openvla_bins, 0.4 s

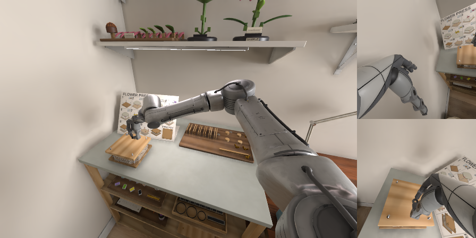R -238 96 672, -14 92 37, -79 -33 52, 3, tips 17 37 123, 19 65 124, 7 48 68, -11 46 60. L -516 20 317, 0 86 50, 45 45 -77, 104, tips 9 10 133, 25 -112 135, 6 -113 135, -11 -113 131. Base. Head -27 30. Camera 558, 0 -86 -51

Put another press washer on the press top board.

63 142 122 123 148 141 0 128 128 128 128 128 128 128 128 128 128 128 128 128 128 128 128 128 128 255 128 128 128 128 128 128 128 128 128 128 128 128 128 128 128 128 128
